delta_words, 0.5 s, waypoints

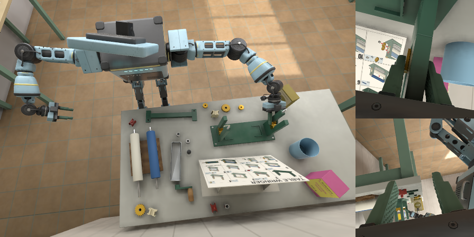R -713 1026 453, 76 64 13, -18 0 98, 49. L 543 973 365, 9 62 -78, 99 0 12, 26. Base. Camera 1962, -2 93 38, 100 2 0

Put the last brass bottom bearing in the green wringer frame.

R right 0 L left 1 down 12 away 1 tipaway 0 close 26 B500500500
